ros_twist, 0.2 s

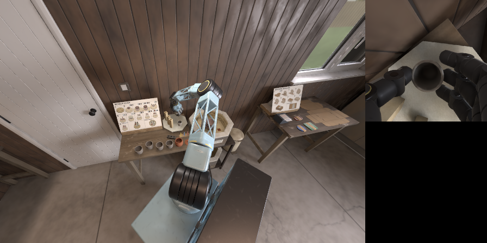R 677 -635 123, 22 -29 -93, -97 -18 -17, 42, tips 0 -32 176, 30 28 178, 0 33 178, -30 28 178. Base. Head -52 46. Camera -11 139 1031, 42 -55 -72, -79 -61 0

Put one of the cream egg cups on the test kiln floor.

twist: {linear: {x: -0.188, y: -0.131, z: 0.051}, angular: {x: 0.02, y: 0.02, z: -0.25}}
gripper: {position: 0.027}
thumb: {thumb_x: 0.000, thumb_y: 0.000, thumb_z: 0.000}
index: {index_x: 0.000, index_y: 0.000, index_z: 0.000}
middle: {middle_x: 0.000, middle_y: 0.000, middle_z: 0.000}
ring: {ring_x: 0.000, ring_y: 0.000, ring_z: 0.000}
cmd_vel: {linear: {x: 0.000, y: 0.000}, angular: {z: 0.00}}
head: {pan: 0.00, tilt: 0.00}
